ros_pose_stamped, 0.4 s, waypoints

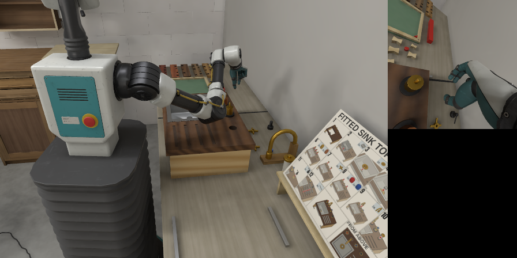R 551 -546 225, 3 -12 -99, 95 -31 6, 39, tips 15 20 124, 24 73 125, 6 73 125, -10 40 66, -22 39 60. Base. Camera -778 -360 786, 84 2 -54, 3 -100 1
pose: {position: {x: 0.5507, y: -0.5457, z: 0.2248}, orientation: {x: 0.810, y: 0.583, z: -0.025, w: 0.057}}
gripper: {position: 0.0385}
thumb: {thumb_x: 0.0145, thumb_y: 0.0198, thumb_z: 0.1239}
index: {index_x: 0.0241, index_y: 0.0732, index_z: 0.1250}
middle: {middle_x: 0.0061, middle_y: 0.0733, middle_z: 0.1253}
ring: {ring_x: -0.0099, ring_y: 0.0401, ring_z: 0.0657}
little: {little_x: -0.0215, little_y: 0.0387, little_z: 0.0596}
base: {forward: 0.0000, left: 0.0000, turn_left: 0.000}

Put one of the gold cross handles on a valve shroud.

pose: {position: {x: 0.5510, y: -0.5456, z: 0.1865}, orientation: {x: 0.810, y: 0.583, z: -0.024, w: 0.057}}
gripper: {position: 0.0383}
thumb: {thumb_x: 0.0147, thumb_y: 0.0199, thumb_z: 0.1239}
index: {index_x: 0.0246, index_y: 0.0732, index_z: 0.1250}
middle: {middle_x: 0.0062, middle_y: 0.0732, middle_z: 0.1253}
ring: {ring_x: -0.0099, ring_y: 0.0401, ring_z: 0.0654}
little: {little_x: -0.0213, little_y: 0.0387, little_z: 0.0596}
base: {forward: 0.0000, left: -0.0001, turn_left: 0.000}
